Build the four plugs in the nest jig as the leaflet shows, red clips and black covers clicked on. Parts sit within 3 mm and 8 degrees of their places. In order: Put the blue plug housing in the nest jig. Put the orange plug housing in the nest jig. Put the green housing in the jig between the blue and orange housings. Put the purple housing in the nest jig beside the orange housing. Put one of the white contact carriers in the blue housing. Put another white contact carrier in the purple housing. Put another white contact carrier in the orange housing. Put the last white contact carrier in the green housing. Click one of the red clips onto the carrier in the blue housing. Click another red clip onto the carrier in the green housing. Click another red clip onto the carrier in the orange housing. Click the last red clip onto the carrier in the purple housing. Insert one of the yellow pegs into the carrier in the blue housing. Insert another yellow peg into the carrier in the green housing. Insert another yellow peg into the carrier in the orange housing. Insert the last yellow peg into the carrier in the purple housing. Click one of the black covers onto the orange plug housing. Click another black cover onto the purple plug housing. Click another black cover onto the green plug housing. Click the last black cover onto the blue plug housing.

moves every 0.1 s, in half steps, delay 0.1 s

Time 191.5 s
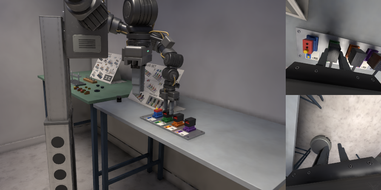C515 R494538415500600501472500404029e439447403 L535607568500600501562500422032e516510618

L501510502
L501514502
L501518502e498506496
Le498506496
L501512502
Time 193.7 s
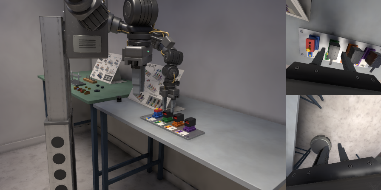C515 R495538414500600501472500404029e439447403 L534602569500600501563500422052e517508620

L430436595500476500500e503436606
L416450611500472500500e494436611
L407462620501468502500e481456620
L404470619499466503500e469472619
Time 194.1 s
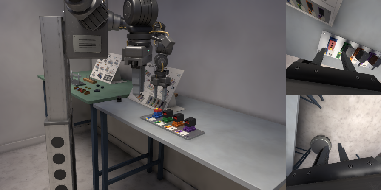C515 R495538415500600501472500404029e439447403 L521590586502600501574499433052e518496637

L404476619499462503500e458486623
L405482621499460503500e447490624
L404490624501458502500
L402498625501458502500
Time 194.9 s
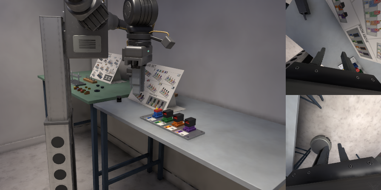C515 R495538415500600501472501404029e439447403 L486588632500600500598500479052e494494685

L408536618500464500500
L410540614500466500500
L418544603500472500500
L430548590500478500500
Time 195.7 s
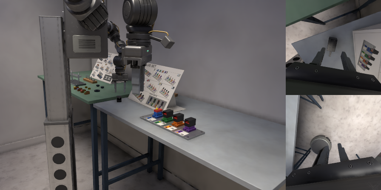C515 R494538415500600501472500404029e439447403 L459604667500600500599500513052e437497713

L497518506
L499510503
hold
L499502498
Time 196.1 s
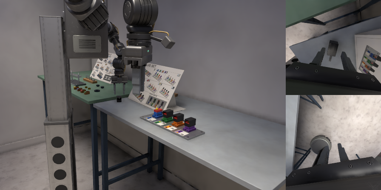C515 R495538415500600501472500404029e439447403 L458608669500600500599500514052e435498713

hold
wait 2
L499512498500498500500
L495526496
L495536496500498500500
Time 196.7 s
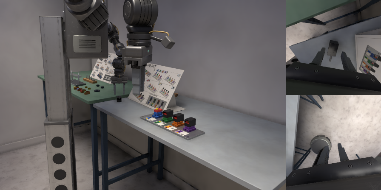C515 R495538415500600501472500404029e439447403 L458608668500600500599500514052e436498713

L497536499
L500530500
L500520500500500500460
L500508500500500500460
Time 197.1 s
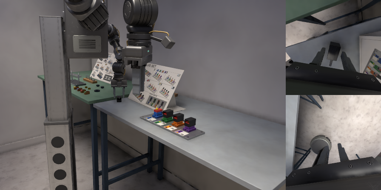C515 R495538415500600501472500404029e439447403 L457615668500600500599500515052e438502711

L500502500500500500460
L500500500500500500460
L500500500500500500467
hold
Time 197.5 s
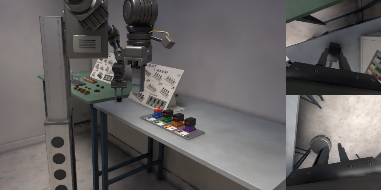C515 R495538415500600501472500404029e439447403 L457616668500600500599500515032e438503711

L500496500
L503478496500502500500e504486503
L511460486500506500500
L537448454500514500500
L561450421500524500500
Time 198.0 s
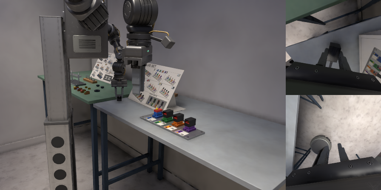C515 R495538415500600501472500404029e439447403 L458613667500600500599500514032e439501712

L584458396500534500500
L592470387501540502500e682524429
L596478381501544502500e691518403
L595480379503548501500e679512389
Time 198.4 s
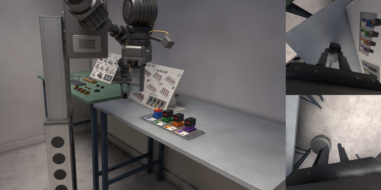C515 R495538415500600500472500404029e439447403 L471604649500600499600500494032e463505704

L595482379502550499500e658504378
L593482380500552500500e634496377
L591482381500550500500e613490379
L593482380500550500500e597484378
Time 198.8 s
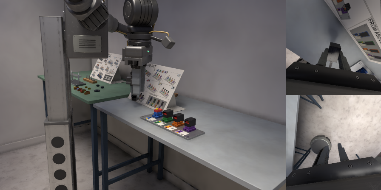C515 R495538415500600500472500404029e439447403 L489601626500600501593500462032e494506681

L592484382499546498500
L591484383499544498500
L583486392499536498500
L577490401500530500500
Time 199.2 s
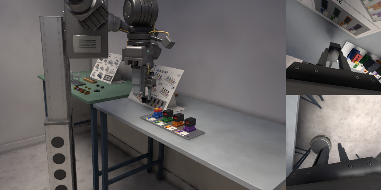C515 R495538414500600500472500404029e439447403 L507598604500600500576500435032e510503658

L562498420500522500500
L549502438499516498500
L533506458499510498500
L521508476
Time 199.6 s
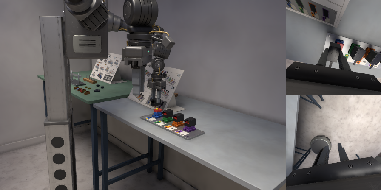C515 R495539414500600501472500404029e439447403 L519597587500600501564501423032e516502641

L510508488
L504506495
hold
hold
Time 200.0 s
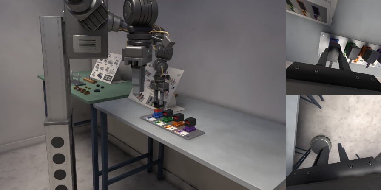C515 R495538415500600501472500404029e439447403 L522598584500600500563500422032e517503637

hold
L498506501
L496514500
L496522500
L498526501e497514495
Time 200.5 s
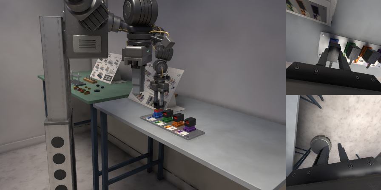C515 R495538414500600501472500404029e439447403 L522600583500600500563500422032e516504637

L501532502e498514492
L500534500
L500528500
L500516500
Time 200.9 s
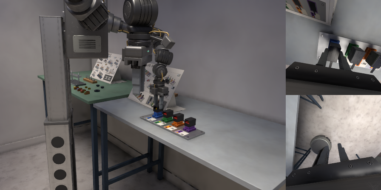C515 R495538415500600501472500404029e439447403 L522605584500600501563500422032e516507636

hold
hold
hold
L501510502
L501516502
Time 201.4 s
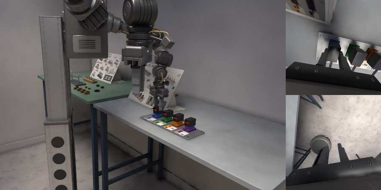C515 R495538414500600501472500404029e439447403 L522607583500600500563500422032e516508636

L501518502
L501520502
L501512502
L501506502
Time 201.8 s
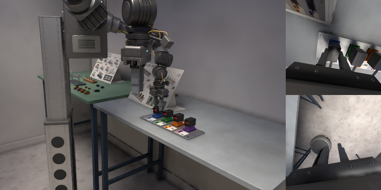C515 R494538414500600501472500404029e439447403 L522607583500600500563500422032e516508636

L501500502
L501496502
L501498502
L500502500
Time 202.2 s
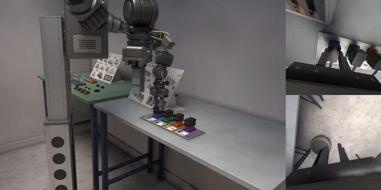C515 R495539415499600501472500404029e439447403 L522607584500600500563500422032e516508636

hold
hold
hold
L500502500500500500512
hold
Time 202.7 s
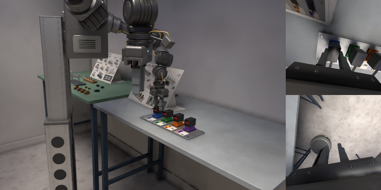C515 R495538414500600501472500404029e439447403 L522607584500600500563500422032e516508636

hold
hold
L500496500
L500476500
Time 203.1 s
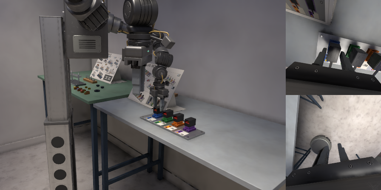C515 R495538414500600501472500404029e439447403 L522607584500600501563500422044e516508636

L500448500500500500540
L500408500500500500540
L501382502500500500532e519396506
L500382500e517388502
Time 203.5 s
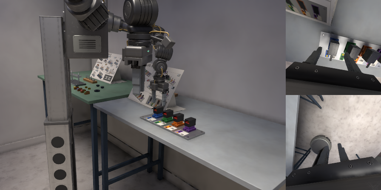C515 R495538415499600501472500404029e439447403 L522595583501600500563500422080e517502637

L498402501e511406499
L497430499
L500450500e504450500
L501472502e503458496
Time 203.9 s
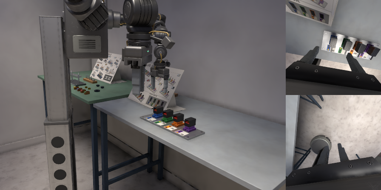C515 R495538414500600501472500404029e439447403 L522578583501600500563500422090e519484638

L501484502e501466493
hold
hold
hold
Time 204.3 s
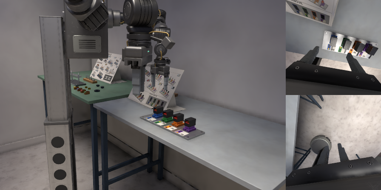C515 R495539415500600501472500404029e439447403 L522575584501600501563500422090e519478637

hold
hold
hold
hold
